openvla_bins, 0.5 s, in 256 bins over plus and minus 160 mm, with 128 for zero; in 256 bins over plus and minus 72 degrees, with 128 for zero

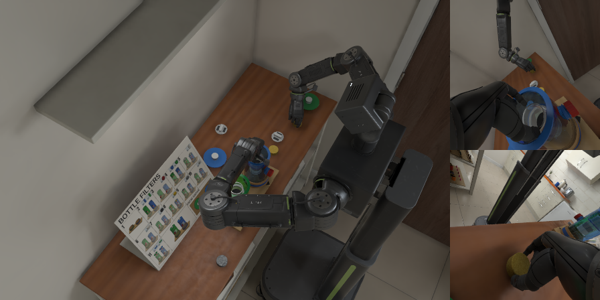R 325 -128 2065, 0 53 85, -4 85 -53, 24, tips 13 13 104, 13 63 105, 5 37 62, -8 34 55, -18 33 49. L 124 20 1772, -1 53 85, -41 77 -48, 29, tips 13 -10 105, 13 -66 106, 5 -37 53, -8 -36 47, -19 -35 42. Base. Camera 1704, 0 -53 -85

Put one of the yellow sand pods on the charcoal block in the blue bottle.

129 113 103 128 128 128 28 128 131 127 129 125 127 128 128 125 128 128 126 128 128 126 128 112 103 128 128 128 33 128 120 127 128 134 127 128 128 133 128 129 134 129 129 132 128 128 128
